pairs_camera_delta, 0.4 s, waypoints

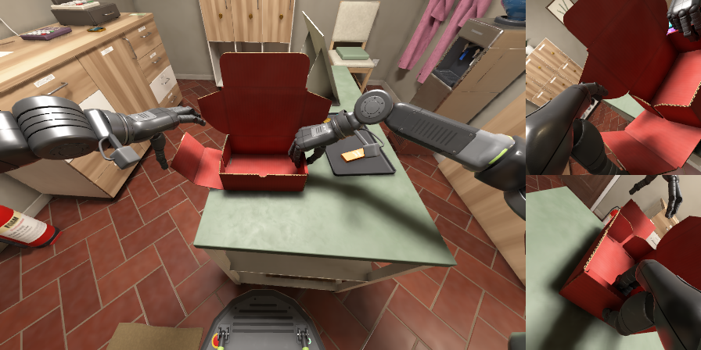R 113 -37 526, -11 54 84, -99 -9 -7, 5, tips 15 33 124, 23 53 125, 6 53 125, -10 42 57, -21 40 54. L -204 -80 457, 13 33 93, -54 81 -21, 96, tips 15 27 114, 21 -120 116, 4 -120 116, -12 -121 113, -29 -117 92. Base. Head 0 41. Camera 441, 0 -62 -78

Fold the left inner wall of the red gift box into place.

R: position x=+1 y=+4 z=+4 rotation rx=-0.3 ry=+0.3 rz=-0.2 grip=-5 thumb thumb_x=+2 thumb_y=+12 thumb_z=-3 index index_x=-1 index_y=-6 index_z=-2 middle middle_x=+0 middle_y=-6 middle_z=-3 ring ring_x=+0 ring_y=+0 ring_z=-1 little little_x=+0 little_y=+2 little_z=-3 | L: position x=-48 y=-4 z=+4 rotation rx=+1.7 ry=+8.3 rz=+16.0 thumb thumb_x=+1 thumb_y=+0 thumb_z=-1 middle middle_x=+0 middle_y=+0 middle_z=+0 ring ring_x=+0 ring_y=+0 ring_z=+0 little little_x=+0 little_y=+0 little_z=+0 | base forward=+0 left=+0 turn_left=+0.0 | head pan=-0.1 tilt=+0.1
